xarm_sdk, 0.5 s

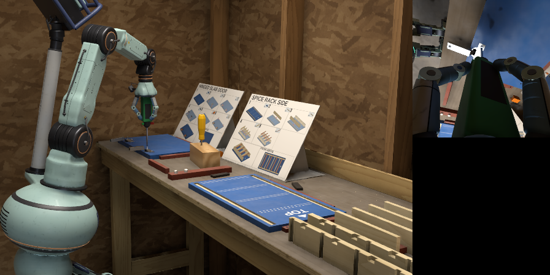R 356 260 163, 0 -2 -100, 99 -13 1, 39, tips 0 -25 145, 27 13 145, -24 15 145. Base. Camera -548 -1992 548, 46 87 -19, 88 -47 0
arm.set_servo_cartesian([356.4, 260.5, 163.2, 179.6, 1.0, 82.3])
arm.set_gripper_position(236)
arm.move_thumb(0.0, -24.8, 144.7)
arm.move_index(26.8, 13.1, 144.7)
arm.move_middle(-24.1, 15.4, 144.9)
base.move(0.0, 0.0, 0.0)

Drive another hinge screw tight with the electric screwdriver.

arm.set_servo_cartesian([356.4, 260.5, 156.4, 179.8, 1.3, 82.2])
arm.set_gripper_position(149)
arm.move_thumb(0.0, -7.2, 137.0)
arm.move_index(-13.2, -0.9, 119.7)
arm.move_middle(14.9, -0.6, 118.9)
